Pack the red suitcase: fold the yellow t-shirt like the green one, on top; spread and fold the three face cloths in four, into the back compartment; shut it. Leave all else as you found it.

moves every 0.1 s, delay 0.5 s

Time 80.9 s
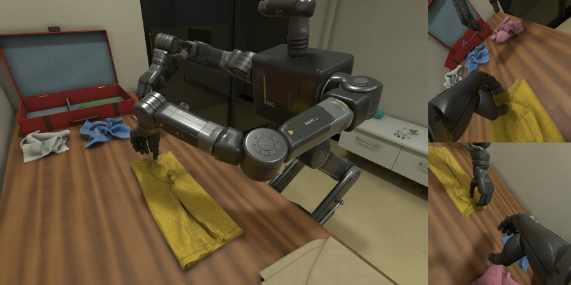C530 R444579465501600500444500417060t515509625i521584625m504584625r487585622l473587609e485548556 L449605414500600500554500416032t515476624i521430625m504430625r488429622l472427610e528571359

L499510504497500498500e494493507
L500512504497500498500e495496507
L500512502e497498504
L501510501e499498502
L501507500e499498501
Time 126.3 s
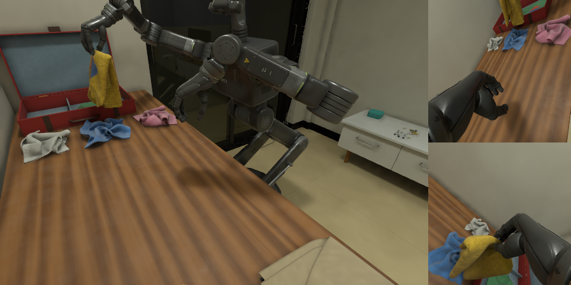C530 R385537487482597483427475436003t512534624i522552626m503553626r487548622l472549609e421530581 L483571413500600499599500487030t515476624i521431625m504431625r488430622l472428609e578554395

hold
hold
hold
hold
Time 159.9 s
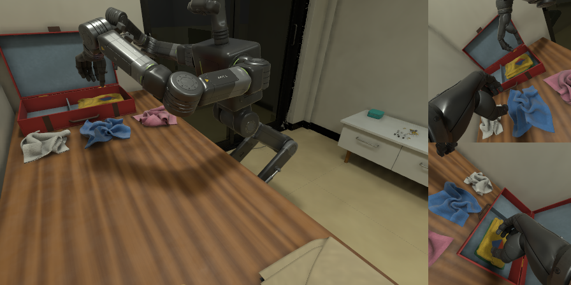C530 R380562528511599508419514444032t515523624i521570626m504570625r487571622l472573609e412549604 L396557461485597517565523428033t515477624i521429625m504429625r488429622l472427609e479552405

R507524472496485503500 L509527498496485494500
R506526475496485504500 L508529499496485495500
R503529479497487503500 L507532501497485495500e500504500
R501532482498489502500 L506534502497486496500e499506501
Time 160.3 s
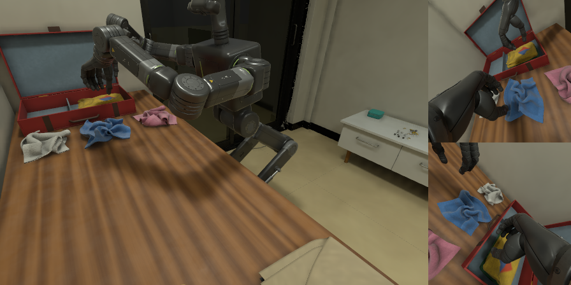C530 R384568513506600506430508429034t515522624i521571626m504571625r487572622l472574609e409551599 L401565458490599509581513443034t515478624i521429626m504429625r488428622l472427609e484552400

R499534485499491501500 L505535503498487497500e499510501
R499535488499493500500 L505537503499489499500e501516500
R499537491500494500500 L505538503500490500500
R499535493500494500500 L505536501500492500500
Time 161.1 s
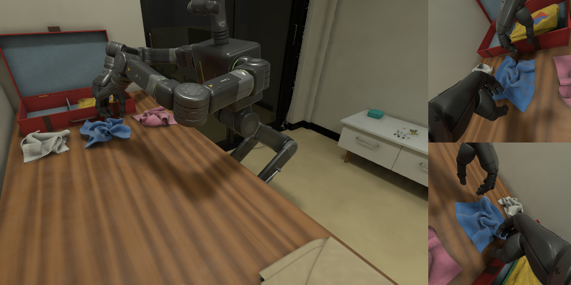C530 R385592497500600500455500411034t515522624i521571626m504571625r487572622l472574609e406560594 L406592459500600500597500477034t515478624i521429626m504429625r488428622l472426609e485557399

R501499500
R501499500
hold
R501500499 L500500500
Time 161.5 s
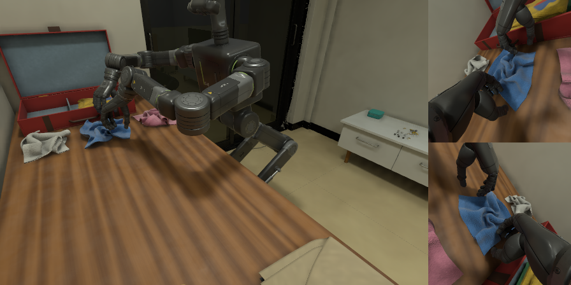C530 R384602495500600500460500408034t515522624i521571626m504571625r487572622l472574609e407564594 L407602459500600500599500485034t515478624i521429626m504429625r488428622l472426609e486563399

R502503498 L499503501
R503506498 L499506502
R504509497 L499509503
R504511497 L499511502
R503512498 L500513502
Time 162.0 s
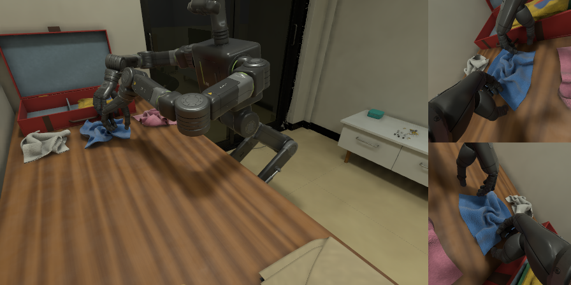C530 R384603495500600500461500408034t515522624i521571626m504571625r487572622l472574609e407565594 L407603459500600500599500485034t515478624i521429626m504429625r488428622l472426609e486564399

R502512499 L500513500
R501512500 L501512500
R502511500 L501511500
R501509500 L501509500
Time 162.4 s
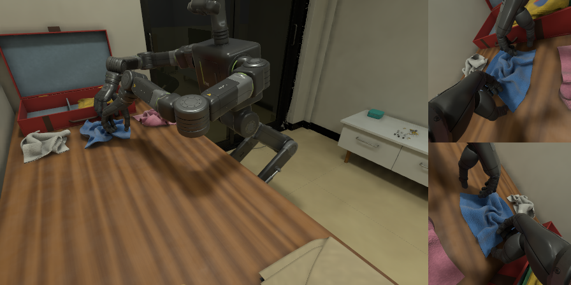C530 R385606494500600500461500408034t515522624i521571626m504571625r487572622l472574609e407566593 L406606460500600500599500485034t515478624i521429626m504429625r488428622l472426609e486565400

R501505500 L501505500
Rm500501501
Ri501501500
Rm500502502
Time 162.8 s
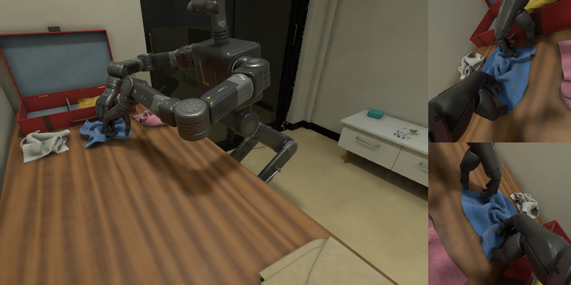C530 R385611494500600500461500408034t515522624i521571626m504571625r487572622l472574609e407568593 L405611461500600500599500485034t515478624i521429626m504429625r488428622l472426609e486569401

hold
Rt500503500i500498500m500500502r500496500l500497500 Lt500497500i500503500m500502500r500503500l500503500
R502504501499500500500t500505500i500496500m500497501r500494500l500495500 L501501499500500501500t500494500i500505500m500504500r500506500l500506500
R502504502497500501500i500496500m500496501 L502502499m500504500
R502504502497500501500t500504500i500495500m500496500r500494500l500495500 L502502499501500501500t500495500i500505500m500504500r500506500l500505500e502499498
R502503502498500500500t500504500i500495500m500501500r500494500l500495500 L502502500t500495500i500505500m500504500r500506500l500505500
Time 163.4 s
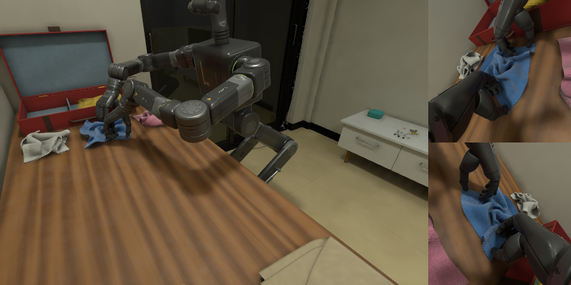C530 R385612493499600499461499408033t515522624i521570625m504570624r487572622l472574609e407568593 L405613461500600500599500485034t515478624i521429625m504429625r488428622l472426609e486570401

Rt500504500i500495500r500494500l500495500 L501502500500500501500i500505500m500504500r500506500
Rt500504500i500495500m500502501r500494499l500494500 Lt500495500i500506500m500504501r500506500l500504500
Rt500504500i500495500m500502501r500494499l500494500 Lt501495500i500506500m500504501r500506500l500504500
Rt500504500i500495500r500494500l500494500 Lt501494500i500506500m500505500r500506500l500504500
Rt500504500i500495500r501495500l501494500 Lt501494500i500506500m500506500r500506500l500504500
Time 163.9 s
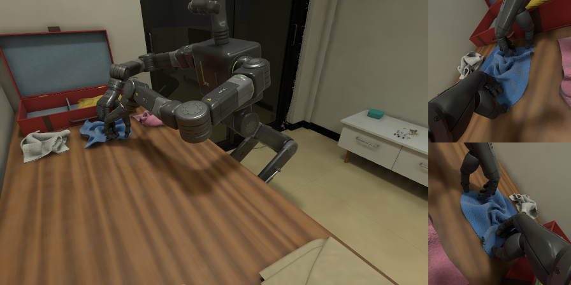C530 R385612493497600495461494408025t515527624i521566625m504567625r487566622l472569609e408569595 L405613461498600500599502485026t515474624i521433625m504433625r488434622l472432609e486570400

Rt500504500i500494500r501495500l501494500 Lt500494500i500507500m500506500r500506500l500504500
Rt500505500i500494500r500494500l500494500 Lt500493500i500507500m500505500r500506499l500504500
Rt500505500i500494500l500494500 Lt500492499i500508499m500506499r500506499l500504500
Rt500505500i500493499r500495500l500494500 Lt500497499i500508498m500507499l500504500
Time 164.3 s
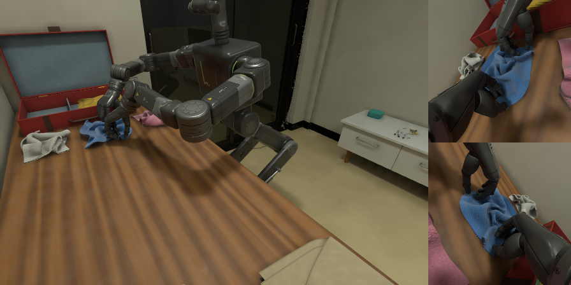C530 R385613494497600494461494408019t515531624i521561625m504568624r487558621l472562609e409569596 L405613461497600500599503485016t514470625i521439626m504438626r488441622l472438609e486570400

Rt500505500i500493498 Ll500505500
Rt500506500 Li499504499m501507500l501505500
Rt500506500 Lt500488497i499505498m501502499l501505500
Rt500508499 Lt501482495i499508497m501502498
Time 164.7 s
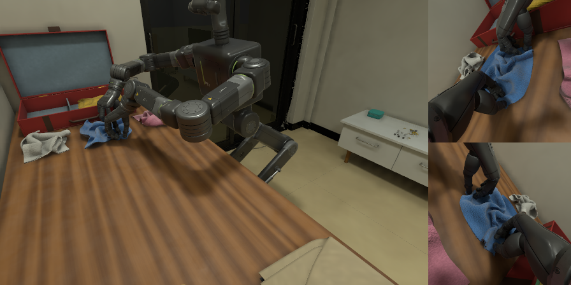C530 R385613494497600494461494408012t515535625i521555626m504568624r488552622l472554610e409569596 L405613461497600500599503485007t515466626i521446627m504443626r488449622l472443609e486570400

Rt500508499 Lt501477493i499509496m500503497
Rt501507497i499498499m500500501r500507500l500508500
Rt502512495i499494498m500499500
Rt502518493i498490496m500496500r500504500l500505500 Lm501504498
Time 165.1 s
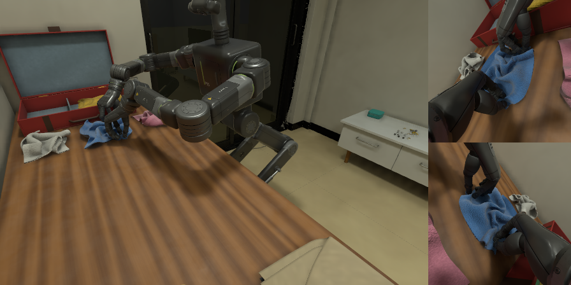C530 R385613494498600494461494408005t515539625i521548625m504568624r488547622l472549610e409569596 L405613461497600500599503485005t515468626i522449626m503447626r488453621l472448609e486570400

hold
hold
Ri499489496
Rt504514495 L502502500
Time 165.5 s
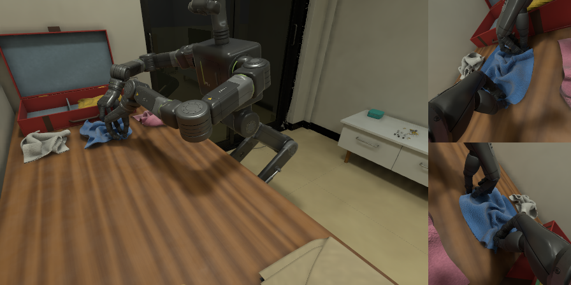C530 R385613494498600494461494408002t514542625i522550625m504568624r488548622l472550610e409569596 L405613461497600500599503485003t515467626i521450625m504447625r488453621l473451609e486570400

R501499501 L502499500
R501495501 L502496499
R502491501 L502491499
R502487500 L502486500
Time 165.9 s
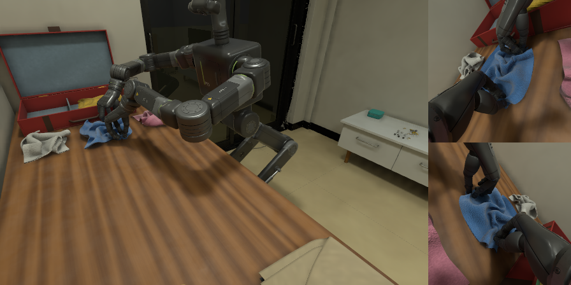C530 R385613493497600494461494408000t512546624i521551626m504567624r488551621l472555610e409569596 L405613461497600500599503485003t515467626i521450625m504447625r488453621l473451609e486570400

R502485500 L502484500
R501485500 L501485500
R501485500 L501485500
R501486499 L501486500
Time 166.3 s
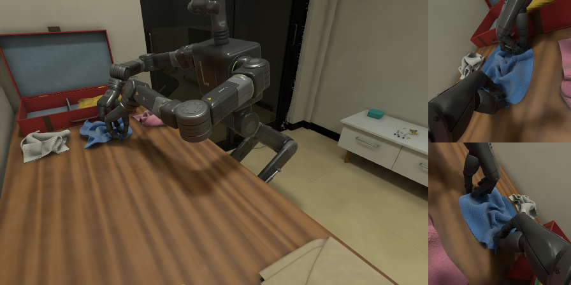C530 R385612494498600495461494408000t512546624i521550626m504566624r488552622l472555609e409568596 L405612460498600500599502485003t515466626i521450625m504447625r488453621l473451609e486569400

R501489499 L501489500
R501493500 L501492500
R501496500
hold
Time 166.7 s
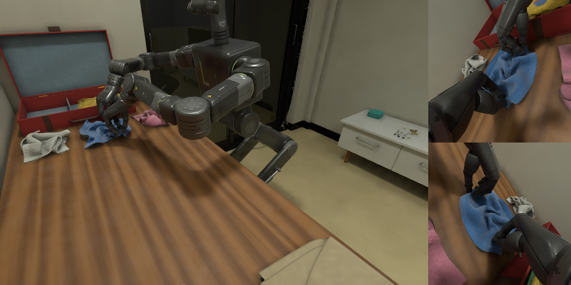C530 R385607494498600495461494408000t511547623i521549625m504565624r488552622l472555609e408567596 L405607460498600500599502485003t515466626i521450625m504447625r488453621l473451609e486567400

hold
R501493499e499496500 L502493498500499500500
R501485499e497493497 L503486497
R500476498501500500500e496491496 L503476495500499499500
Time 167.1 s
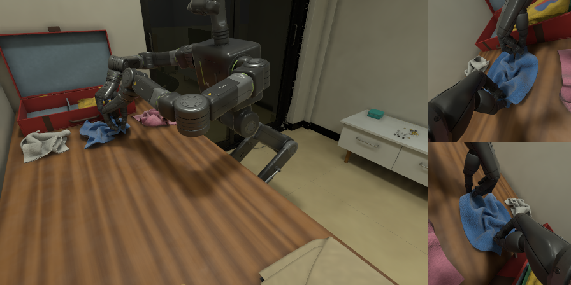C530 R385603494498600495461494408000t511547623i521549625m504565624r488552622l472555609e408566596 L405603461498600500599502485003t515466626i521450625m504447625r488453621l473451609e486565400

R500472498502500499500 L504472494500499499500
R500468496502500499500 L503468492500498499500
R500469496503500499500 L504469491500498499500
R500469495 L503469490500498499500
R499469495502500500500 L504469490500498500500e503481497
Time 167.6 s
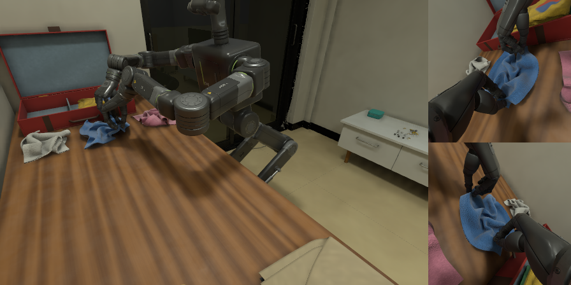C530 R385602494498600495461494408000t511548623i521549625m504565624r488552622l472555610e407564595 L406601460498600500599502486003t515466626i521450625m504447625r488453621l473451609e486563399

R500469494502500499500 L504470489500498499500
R500469494502500499500 L504469489500498499500
R500469493502500499500 L503470488500498498500
R499470492502500500500 L503470488
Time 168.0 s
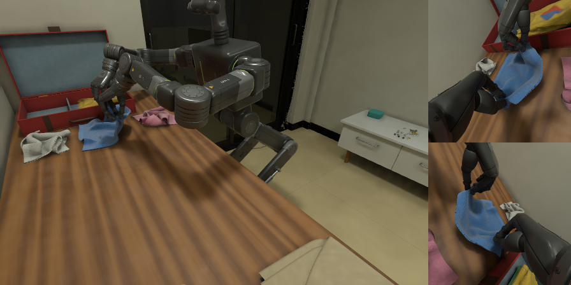C530 R385589493499600497461497408000t511548623i521549625m504565624r488552622l472555609e405561591 L407589457499600500599501488003t515466626i521450625m504447625r488453621l473451609e486557399

R499470490502500500500 L502470487500499498500
R500471489502500500500 L503471486500498498500
R500470487502500499500 L502470485500498498500
R500472487e495483479 L503472485
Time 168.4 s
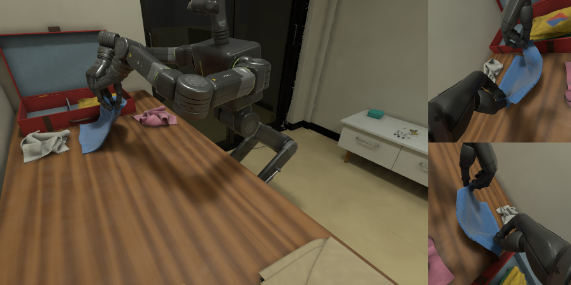C530 R384579491500600500461500408000t511548623i521549625m504565624r488552622l472555609e402557586 L408579454500600500600500490003t515466626i521450625m504447625r488453621l473451609e487550398

R500477489 L502477487500499499500e503486500
R501483492501500500500 L502484491500499499500
R501490496 L502491495
hold
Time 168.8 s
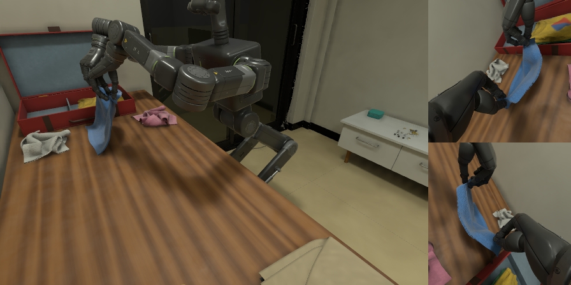C530 R383566487501600503461503408000t511548623i521549625m504565624r488552622l472555609e399552578 L408566448503600500600497493003t515466626i521450625m504447625r488453621l473451609e488544398

hold
L501499500
hold
hold
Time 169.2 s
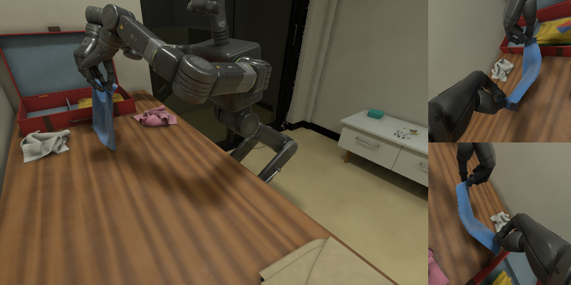C530 R383557483502600504461505408000t511548623i521549625m504565624r488552622l472555609e398546571 L409557443505600500600495495003t515466626i521450625m504447625r488453621l473451609e489539398

hold
hold
hold
hold
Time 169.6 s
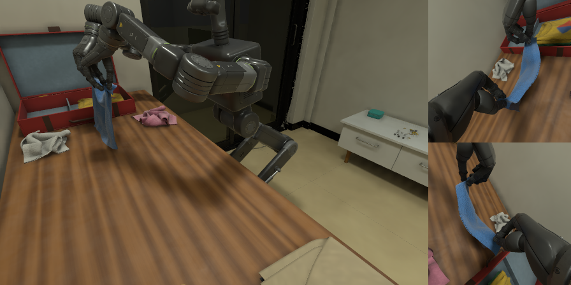C530 R383557483502600505461505408000t511548623i521549625m504565624r488552622l472555609e398545570 L409557443505600500600495495003t515466626i521450625m504447625r488453621l473451609e489538398

hold
hold
hold
hold
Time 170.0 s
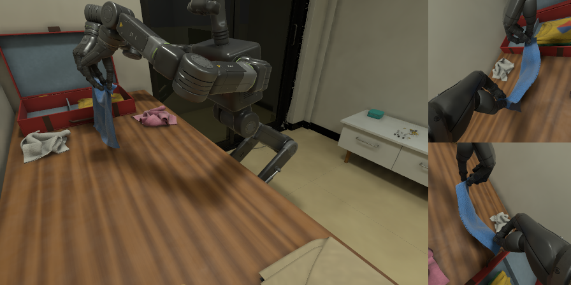C530 R383557483502600505461505408000t511548623i521549625m504565624r488552622l472555609e398545570 L409557443505600500600495495003t515466626i521450625m504447625r488453621l473451609e489538398

hold
hold
hold
hold
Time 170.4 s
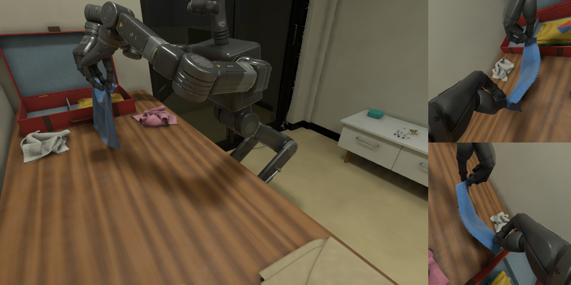C530 R383557483502600505461505408000t511548623i521549625m504565624r488552622l472555609e398545570 L409557443505600500600495495003t515466626i521450625m504447625r488453621l473451609e489538398

hold
R502496493499500501500 L502496492499500501500
R502493485 L503494484499500502500
R503490475498500502500 L504490473
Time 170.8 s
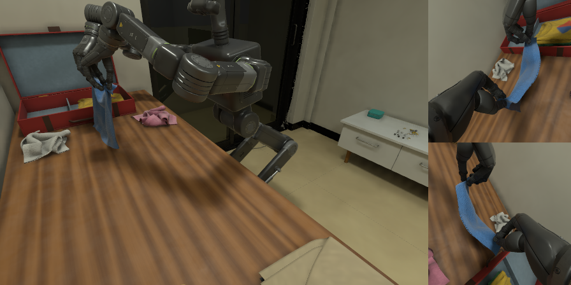C530 R383557483502600505461505408000t511548623i521549625m504565624r488552622l472555609e398545570 L409557443505600500600495495003t515466626i521450625m504447625r488453621l473451609e489538398

R503489468498500502500 L504490467500500503500
R503489465497500502500 L504489464499500504500
R502490465497500502500 L504490464499500504500
R501491465497500503500 L503491463499500503500
R500493465497500503500 L502493464499500503500
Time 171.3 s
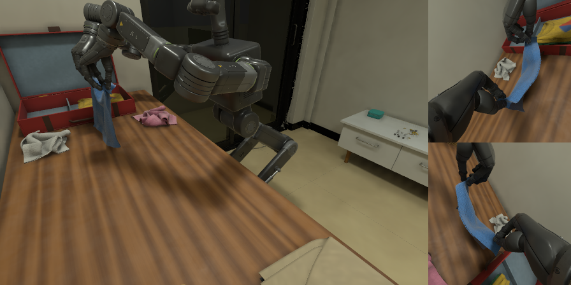C530 R383555479501600504461504408000t511548623i521549625m504565624r488552622l472555609e398545568 L409555439504600499600496495003t515466626i521450625m504447625r488453621l473451609e490538397

R499496465497500503500 L500495464499500504500
R499498465498500503500 L500497463499500504500
R498499465498500503500 L499499463498500503500
R497499465498500503500 L498499464498500502500e508501496
